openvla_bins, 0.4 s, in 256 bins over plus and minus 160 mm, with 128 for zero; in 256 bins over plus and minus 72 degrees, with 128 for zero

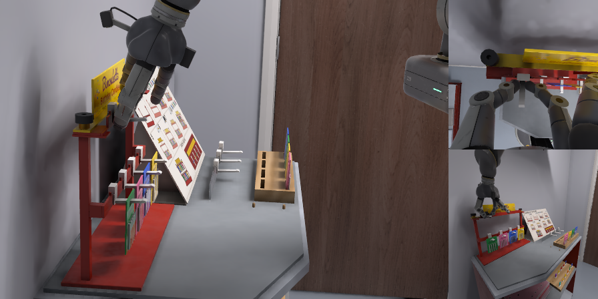R -170 -61 1191, -43 85 29, 7 -29 95, 7, tips 0 -18 176, 30 122 159, 0 13 179, -30 126 155. Base. Camera 564, 4 -96 -27

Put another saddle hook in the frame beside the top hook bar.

128 128 128 128 128 128 12 128 124 129 128 126 130 128 135 130 128 128 128 128 128 128
